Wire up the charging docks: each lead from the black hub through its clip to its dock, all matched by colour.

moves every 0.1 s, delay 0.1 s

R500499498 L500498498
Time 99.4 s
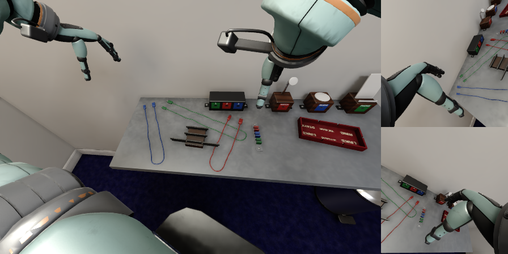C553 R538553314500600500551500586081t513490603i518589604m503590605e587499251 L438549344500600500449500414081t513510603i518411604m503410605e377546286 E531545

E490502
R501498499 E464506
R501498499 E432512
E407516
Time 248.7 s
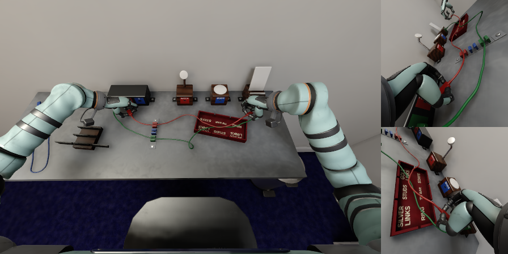C560 R553612329497600498448500585000t515529588i516546592m506538553e606601258 L440622340518598507409519464005t515474591i515450590m505463553e383585263 E500550

R489499500500496500500 L492494503502519496500
R491498500500497501500 L494496505500516497500
R492498500500497501500 L496497507499514499500
R493499499500498500500 L497498508500513500500
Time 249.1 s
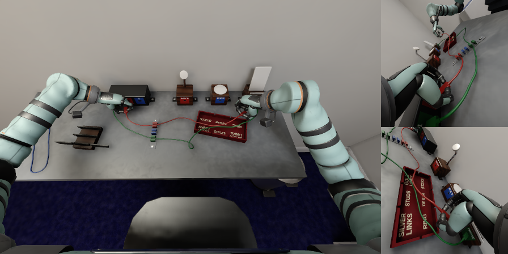C560 R548612329497600498444500583000t515529588i516546592m506538553e604601261 L437621342524597502404524488004t515474591i516450590m505463553e387584270 E500550

R496499499 L498498507500512501500
R498498499501499500500 L499498506499511501500
Rt503520491i506478477 L500498503500507500500
R500499499500500500500 L500498501500502500500
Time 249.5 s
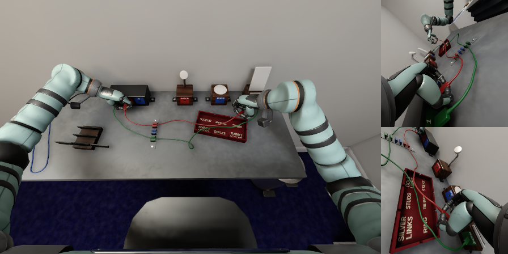C560 R547612329497600499442499582001t514529588i516546592m506538553e604602261 L436621345524597498403524503004t515474591i516450590m505463553e392582277 E500550

hold
Rt504522488i505479480
Rt505524486i505481483
Rt506525484i504482485
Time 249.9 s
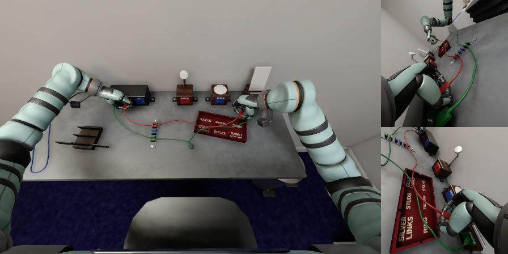C560 R547612329497600498443500582002t512526591i516543589m506538553e604602262 L436621345524597498403524503004t515474591i516450590m505463553e392582278 E500550

R501499499
hold
Lt502477487i505520483
R501498499
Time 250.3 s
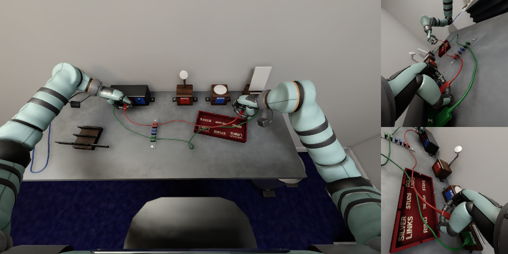C560 R547612329497600498443500582002t512526591i516544589m506538553e604602261 L436621345524597498403524503004t515474591i516450590m505463553e392582278 E500550

hold
hold
R496497501500494500500 L501498499500500501500
R492495504500487500500t507524483i504482486 L501498499500501503500
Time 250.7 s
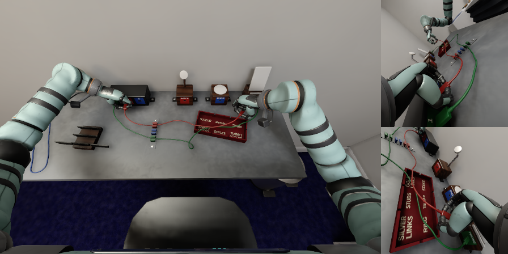C560 R546612330497600498440500580002t512526591i516544589m506538553e604601262 L436621345523597498403523503004t515473591i515450590m505463553e392582278 E500550

R490494506500482500500 L500499499500501503500
R489493507500480500500 L500499499500501503500
R488493507500480500500 L501498498499501503500
R487493506500480500500 L501498498499501502500
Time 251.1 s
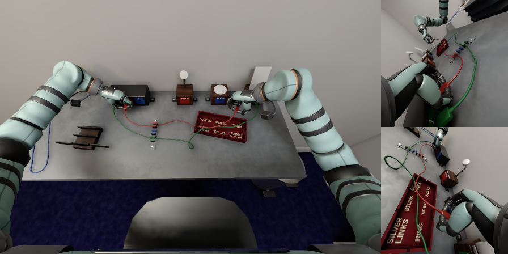C560 R541610333498600497420500559002t513527591i516544589m506538553e602597270 L436621345519598497402519504004t515473591i515450590m505463553e392581278 E500550

R488492506500480500500 L501498499500501502500
R488493507500480500500 L501498499500501503500
R487493507500480501500 L501498499500501503500
R484494506500480501500 L501498499500501502500
